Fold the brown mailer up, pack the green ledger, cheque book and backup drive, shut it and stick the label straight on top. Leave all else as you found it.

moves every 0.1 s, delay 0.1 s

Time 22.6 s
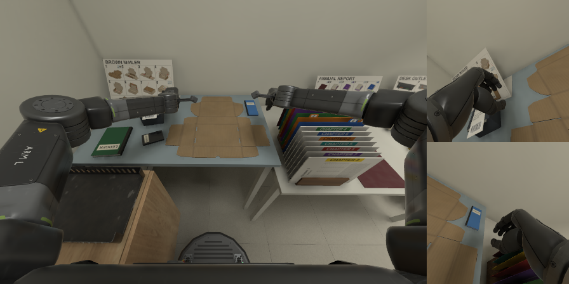C549 R568606402507594533521466592014t515532625i521561625m504561625r487562622l472564609e603543301 L451609415491587548517548414031t515476624i521430626m504430625r488429621l472427609e414554310 E500549

R500532534 L500521512
R500535526 L499519511
R500524514 L500511506
hold
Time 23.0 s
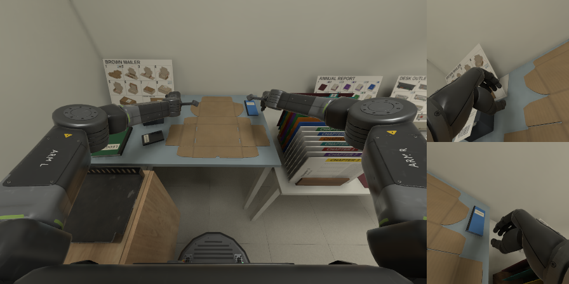C549 R568619416507594533520467592014t515532625i521561625m504561625r487562622l472564609e589555309 L451619420491588547517548414031t515476624i521430626m504430625r488430621l472427609e422561311 E500549

hold
hold
hold
R499500499
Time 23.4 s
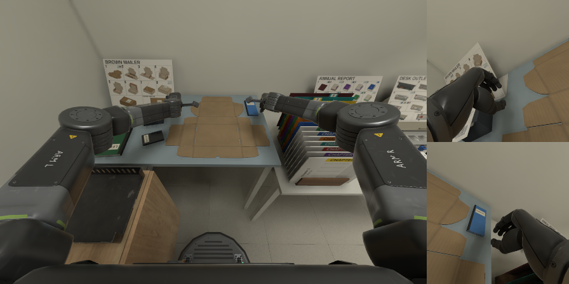C549 R568621418508594533521466592014t515532625i521561625m504561625r487562622l472564609e587557310 L451619421491587548517549414031t515476624i521430626m504430625r488430621l472427609e422562312 E500549

L499500500
L498500500
hold
hold
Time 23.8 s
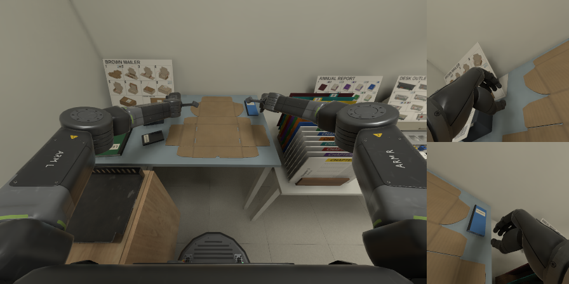C549 R568621418508594533521466592014t515532625i521561625m504561625r487562622l472564609e587557309 L451620421491587548517549414031t515476624i521430626m504430625r488430621l472427609e423562312 E500549

hold
hold
R495516501e487510504 L495516498e507509500
R491533502500499500500e477522506 L491533498500499500500e511520499
R489539502 L490539498e513526498
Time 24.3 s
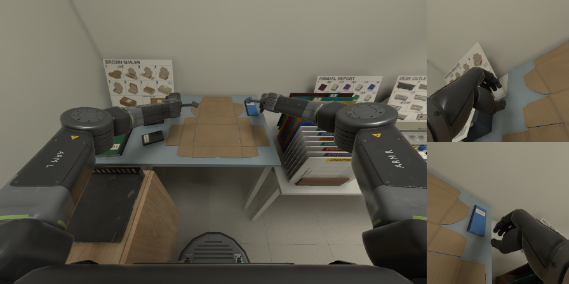C549 R568622418508594534521466592014t515532625i521561625m504561625r487562622l472564609e586558310 L451620421491587548517549414031t515476624i521430626m504430625r488429621l472427609e423563312 E500549

R492533501 L492534498500499500500e513525498
R496526497 L496526496e511520498
R499521493 L499520493e508515498
R501511485 L499510485
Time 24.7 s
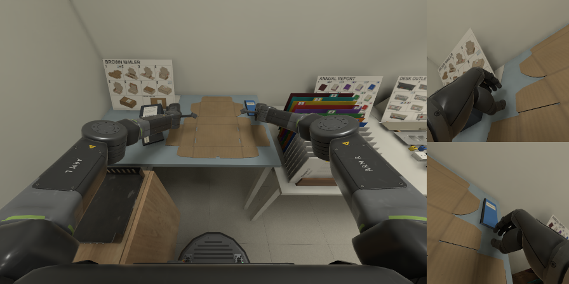C549 R565639419507594533520466592014t515532625i521561625m504561625r487562622l472564609e578568311 L447637420490588547518548414031t515476624i521430626m504430625r488430621l472427609e428573310 E500549

R499503476 L500503476
R500500468 L499500468
R499500463 L499500463t500503501e469492492
R500500460t500497500 L499500460500500500500t500504501e470492490
